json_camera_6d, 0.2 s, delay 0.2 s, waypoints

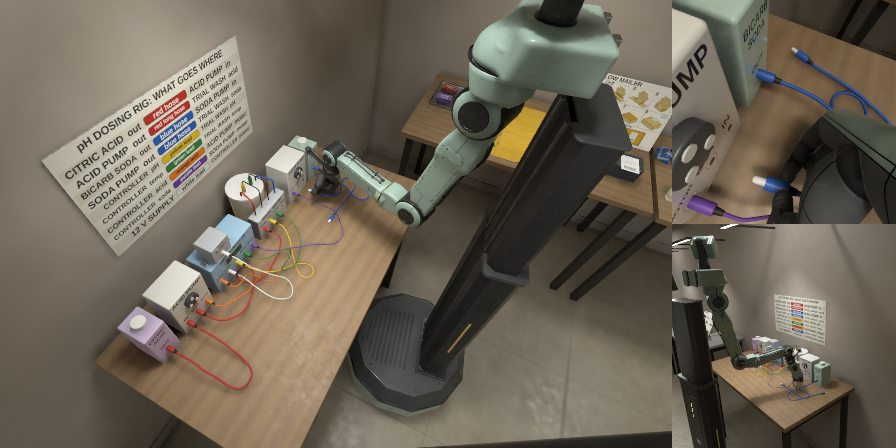R -79 -119 1460, -50 73 47, 44 -25 86, 2, tips 22 40 129, 25 68 131, 8 54 76, -13 52 68. Base. Camera 1976, 3 -62 -78
{"arm": {"position": [-0.079, -0.119, 1.460], "rotation": [-0.747, -0.636, 0.195, 0.439, -0.251, 0.863], "gripper": 0.002, "thumb": [0.022, 0.040, 0.129], "index": [0.025, 0.068, 0.131], "middle": [0.008, 0.054, 0.076], "ring": [-0.013, 0.052, 0.068]}, "base": [0.000, 0.000, 0.000]}

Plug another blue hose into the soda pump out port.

{"arm": {"position": [-0.114, -0.132, 1.474], "rotation": [-0.729, -0.649, 0.219, 0.466, -0.236, 0.853], "gripper": 0.000, "thumb": [0.023, 0.044, 0.127], "index": [0.025, 0.065, 0.129], "middle": [0.008, 0.053, 0.076], "ring": [-0.013, 0.052, 0.068]}, "base": [0.000, 0.000, 0.000]}
